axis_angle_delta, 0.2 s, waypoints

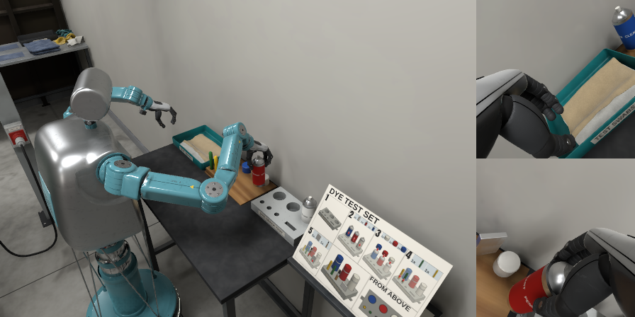R 604 -282 161, 0 0 -100, 99 -16 0, 44, tips 15 16 125, 21 75 125, 4 76 125. L 460 230 192, 14 -1 -99, -99 9 -14, 33, tips 15 -23 124, 21 -71 125, 4 -71 125. Base. Camera -149 -1219 1038, 47 67 -57, 80 -60 -4

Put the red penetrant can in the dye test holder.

right position: 0.3 -3.7 0.2; rotation: 0.00 0.00 -1.00 2.5; gripper: 3.0; thumb: 0.1 2.7 -0.6; index: -0.1 -1.8 -0.4; middle: 0.1 -1.1 -0.3
left position: 0.0 0.0 0.0; gripper: 3.3; thumb: 0.0 0.0 0.0; index: 0.0 0.0 0.0; middle: 0.0 0.0 0.0
base: 0.0 0.0 0.0
